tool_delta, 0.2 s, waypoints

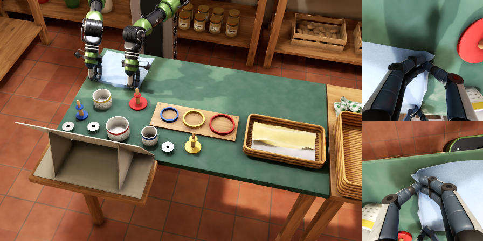R -376 1171 1247, 0 100 0, 23 0 97, 0, tips 0 -9 144, 12 1 145, -12 1 145. L -199 1170 1203, 0 100 0, -22 0 -98, 0, tips 0 9 143, 12 -2 145, -12 0 146. Base. Camera 1187, 1 76 65, 100 -1 0

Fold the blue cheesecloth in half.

R501500501500500500500t500529482i500478487m500477486 L500500502500500500500t500472482i500523486m500524485 B500500500
